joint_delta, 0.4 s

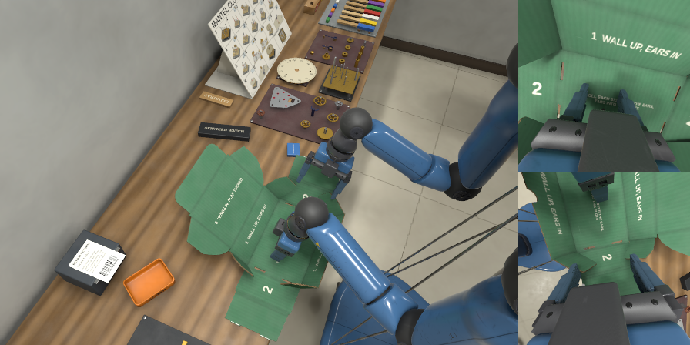R joints -7 -7 128 13 -106 -77, 407 -129 920, 22 24 -95, 98 -5 21, 93. L joints -29 1 105 -7 -92 26, 450 42 838, 27 -1 -96, -3 -100 0, 55. Torso joints 702. Base. Camera 350 492 1806, 20 -55 -81, -93 -36 1

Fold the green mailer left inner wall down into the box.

R456516480464517614501 L503499486505512499501 T499 B500500500
